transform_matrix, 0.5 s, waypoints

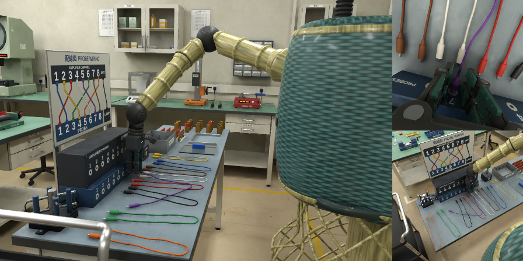R 748 -199 43, 5 0 -100, -3 100 0, 27. Base. Camera 256 945 492, 19 -95 -22, -98 -21 3
matrix: -0.998 -0.035 0.052 0.748 -0.035 0.999 0.003 -0.199 -0.053 0.001 -0.999 0.043; gripper: 0.027
base: 0.000 0.000 0.000

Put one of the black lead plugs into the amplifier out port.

matrix: -0.998 -0.036 0.048 0.729 -0.036 0.999 0.003 -0.171 -0.048 0.001 -0.999 0.074
